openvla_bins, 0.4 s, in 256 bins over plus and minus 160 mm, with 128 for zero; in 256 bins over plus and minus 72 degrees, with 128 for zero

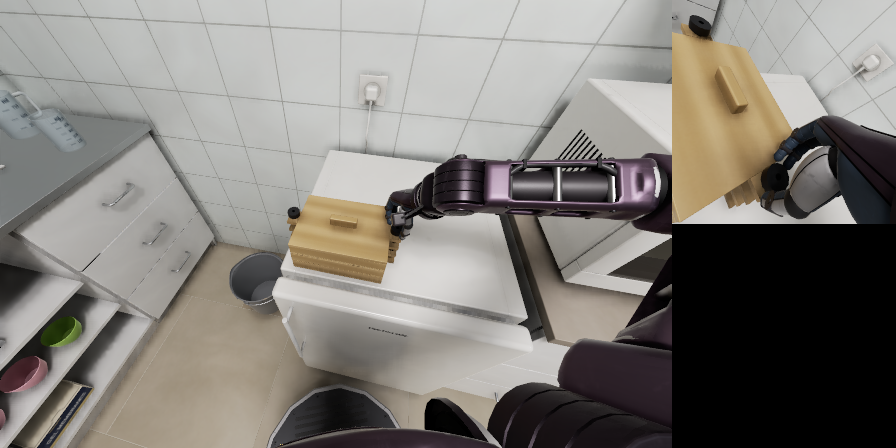R 129 5 514, 1 68 74, -26 -71 66, 32, tips 11 15 105, 20 59 105, 5 59 105, -8 36 47, -18 35 43. Base. Camera 513, 0 -64 -77

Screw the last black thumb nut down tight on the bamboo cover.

126 129 127 122 82 65 108 128 130 128 128 128 128 128 128 128 128 127 131 128 127 130 128 128 128
